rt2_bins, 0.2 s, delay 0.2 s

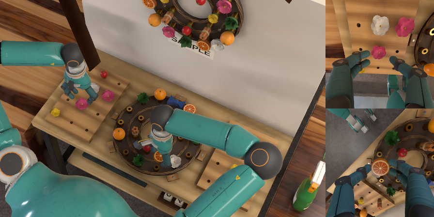R 369 -68 922, 0 1 -100, 64 77 1, 37, tips 0 -27 146, 12 26 147, -12 27 147. L 440 267 906, 0 0 -100, 1 -100 0, 44, tips 0 31 145, 12 -30 146, -12 -30 146. Base. Camera -285 -397 2428, 46 23 -86, 47 -88 2

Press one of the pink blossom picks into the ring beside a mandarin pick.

0 123 132 114 126 127 128 210 128 127 128 128 128 128 128 128 128 128 129 115 128 128 128 166 128 128 128 128 128 128 128 128 128 128 128 128
